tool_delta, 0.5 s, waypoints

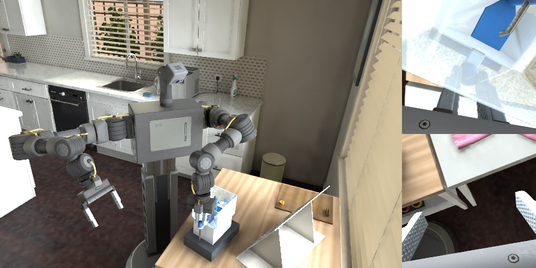R -320 733 834, 49 82 -31, -53 0 -85, 110. L 33 842 934, 0 100 0, 92 0 -38, 19. Base. Camera 1016, 2 42 91, 100 -4 0

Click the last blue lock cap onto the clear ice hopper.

R500500500 L500500500500500500515
